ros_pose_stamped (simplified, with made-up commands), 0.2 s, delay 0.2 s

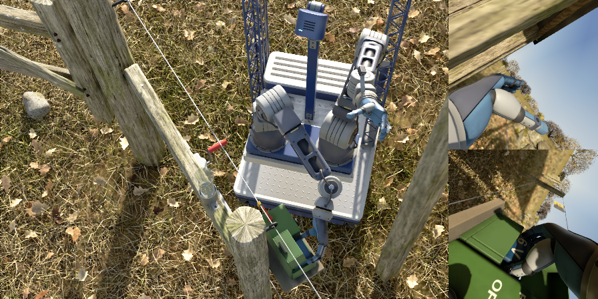R 740 118 920, 64 -63 -44, 69 72 -2, 66, tips 13 0 104, 18 79 105, 3 79 105, -11 79 103. L 493 225 1357, 83 -33 45, -33 -94 -8, 81, tips 13 10 103, 18 -89 104, 3 -89 105, -11 -90 102. Camera 1373 213 2888, -42 -20 -89, -27 96 -9
right_pose: {position: {x: 0.7401, y: 0.1185, z: 0.9198}, orientation: {x: 0.312, y: 0.788, z: -0.205, w: 0.490}}
right_gripper: {position: 0.0658}
right_thumb: {thumb_x: 0.0125, thumb_y: 0.0001, thumb_z: 0.1043}
right_index: {index_x: 0.0175, index_y: 0.0786, index_z: 0.1052}
right_middle: {middle_x: 0.0032, middle_y: 0.0785, middle_z: 0.1055}
right_ring: {ring_x: -0.0105, ring_y: 0.0786, ring_z: 0.1025}
left_pose: {position: {x: 0.4935, y: 0.2253, z: 1.3566}, orientation: {x: 0.510, y: -0.122, z: 0.842, w: 0.125}}
left_gripper: {position: 0.0806}
left_thumb: {thumb_x: 0.0126, thumb_y: 0.0103, thumb_z: 0.1033}
left_index: {index_x: 0.0178, index_y: -0.0890, index_z: 0.1043}
left_middle: {middle_x: 0.0034, middle_y: -0.0895, middle_z: 0.1053}
left_ring: {ring_x: -0.0106, ring_y: -0.0901, ring_z: 0.1021}

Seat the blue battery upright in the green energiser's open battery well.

right_pose: {position: {x: 0.7163, y: 0.1470, z: 0.9399}, orientation: {x: 0.324, y: 0.787, z: -0.200, w: 0.485}}
right_gripper: {position: 0.0806}
right_thumb: {thumb_x: 0.0124, thumb_y: -0.0103, thumb_z: 0.1033}
right_index: {index_x: 0.0176, index_y: 0.0855, index_z: 0.1050}
right_middle: {middle_x: 0.0032, middle_y: 0.0851, middle_z: 0.1047}
right_ring: {ring_x: -0.0105, ring_y: 0.0852, ring_z: 0.1017}
left_pose: {position: {x: 0.4936, y: 0.2252, z: 1.3567}, orientation: {x: 0.510, y: -0.122, z: 0.842, w: 0.125}}
